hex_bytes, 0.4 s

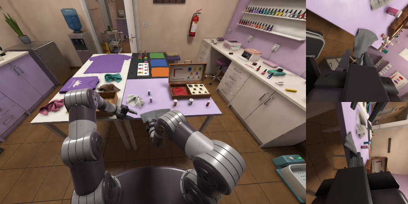R -26 652 459, -25 31 92, -8 -95 29, 2. L -145 627 477, 73 66 17, 53 -71 46, 41. Base. Camera 1506, 0 71 71, 100 0 0

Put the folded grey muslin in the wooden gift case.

800800800800800800FFF8017B78427A47FF7F988A800800800
